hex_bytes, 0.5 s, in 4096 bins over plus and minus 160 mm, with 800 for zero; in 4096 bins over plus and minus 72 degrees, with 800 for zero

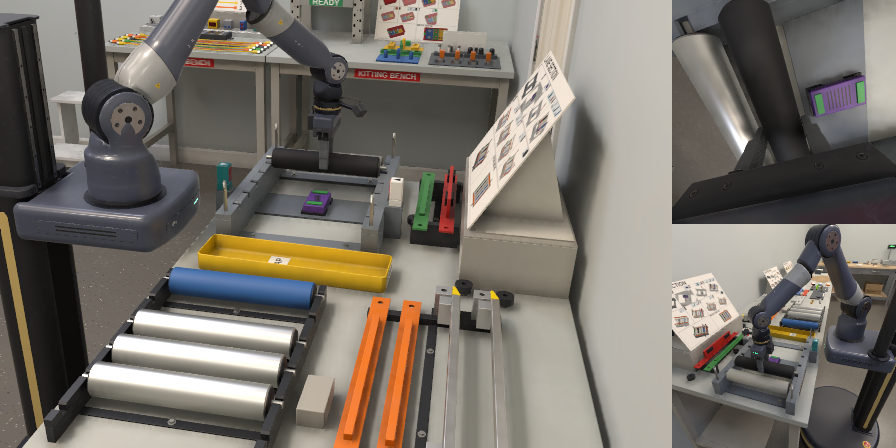R -8 578 1634, -1 100 0, -18 -1 -98, 49. Base. Camera 666, 1 42 91, 100 -3 0

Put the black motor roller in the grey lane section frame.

8017FD8EF800800800A34800800800
